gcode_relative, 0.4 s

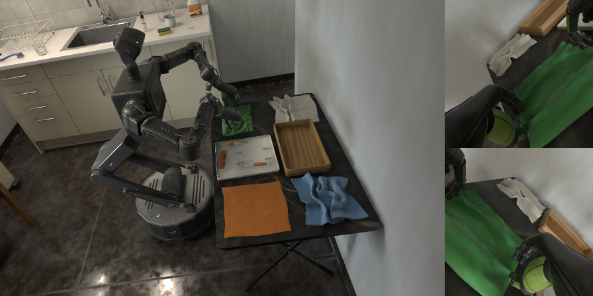R 463 -77 37, 0 0 -100, 98 20 0, 22, tips 15 28 125, 24 65 125, 7 66 125, -10 40 66, -22 39 59. L 451 139 34, 0 1 -100, -99 14 0, 22, tips 15 -28 124, 23 -65 126, 6 -65 125, -10 -41 65, -22 -40 59. Base. Camera 547 -1335 1029, -10 74 -66, 99 0 -15

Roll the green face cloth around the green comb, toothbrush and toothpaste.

T1 G91 G1 X4.2 Y0.3 Z16.4 A0.0 B0.0 C0.0 S22.7
T2 G91 G1 X5.0 Y-0.3 Z15.9
